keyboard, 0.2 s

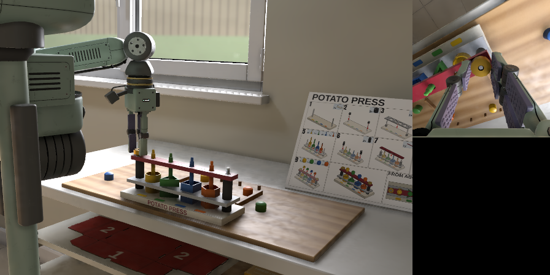R -158 246 1099, 1 100 0, -48 0 88, 30. Base. Camera 1184, 1 19 98, 100 -3 0

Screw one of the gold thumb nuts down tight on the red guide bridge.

> a1 w1 q25 z12
